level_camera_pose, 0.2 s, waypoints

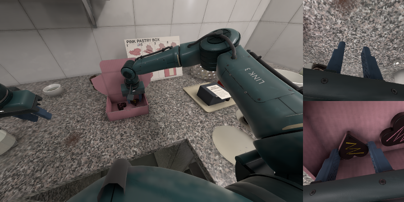R -97 387 435, -5 98 20, -97 0 -25, 52. L -383 274 222, -9 94 33, -97 0 -26, 31. Base. Head -15 42. Camera 414, 0 67 74, 100 0 0
R476597359495598520403500475052 L404569305491594533403500474031 B500500500 E500500

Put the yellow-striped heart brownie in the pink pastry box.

R476599359495598520403500475065 L404569305491594534403500474031 E499500
